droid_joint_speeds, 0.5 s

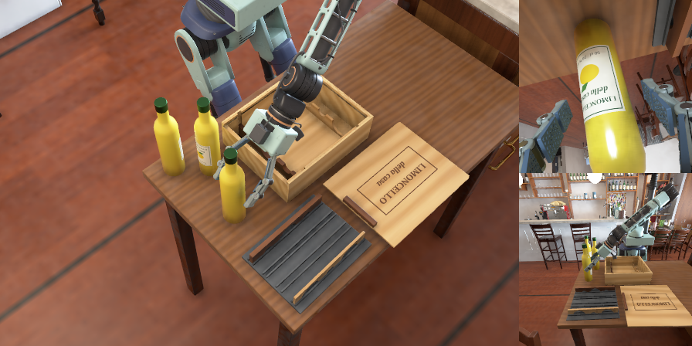R joints -13 60 -58 105 22 14 51, 455 -434 120, 1 -71 -71, 100 1 0, 90. Torso joints 368. Base. Camera 997 -876 1287, -39 37 -85, 68 73 1

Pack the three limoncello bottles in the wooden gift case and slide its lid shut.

[0.00, 0.00, 0.00, 0.00, 0.00, 0.00, 0.00, 0.79, 0.000, 0.000, 0.000, 0.000]
